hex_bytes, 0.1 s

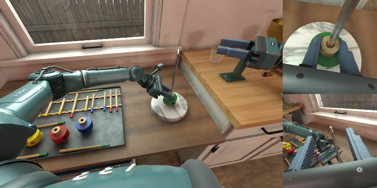R 250 179 385, -85 7 53, 53 0 85, 56. L 139 451 450, 81 59 2, 2 1 -100, 31. Base. Head 21 45. Camera 554, 0 71 71, 100 0 0

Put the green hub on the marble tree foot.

8008008008008008007E17EA8097E0800800800D33800800800800800
